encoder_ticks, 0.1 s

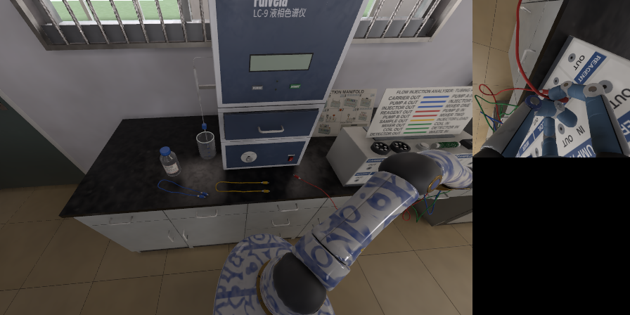R joints 56 54 -27 68 57 63 -96, 382 -556 122, 49 -2 -87, 87 -4 49, 13, tips 0 28 103, 8 0 128, -8 0 127. Torso joints 545. Base. Head -5 47. Camera 19 144 749, 68 -6 -73, -9 -100 0
2684,2663,1744,2820,2701,2764,950,13,0,28,103,8,0,128,-8,0,127,545,0,0,2048,1992,2583

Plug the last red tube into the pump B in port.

2685,2693,1745,2786,2698,2764,965,12,0,28,103,-8,-1,116,8,0,116,544,0,0,2048,1991,2583
